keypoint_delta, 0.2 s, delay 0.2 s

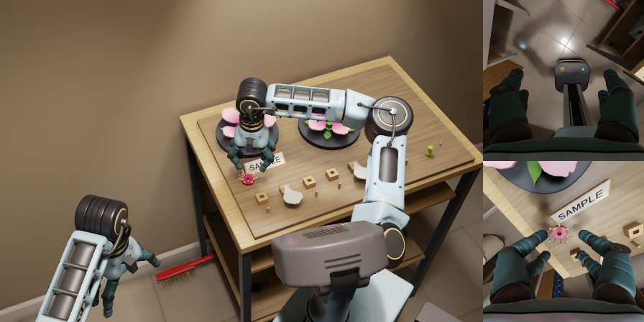R 13 1041 879, 0 100 -1, 99 0 -13, 43, tips 19 -30 131, 19 29 130, -19 30 131, -19 -30 131. L -239 944 492, 0 100 0, 61 0 79, 112, tips 19 66 131, 19 -66 131, -19 -66 131, -19 66 131. Base. Camera 1132, -1 76 65, 100 1 0

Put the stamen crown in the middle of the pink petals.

R492528491500499494501499508t500500500i500500500m500499500r500501500 L500500500t500500500r500500500 B500500500
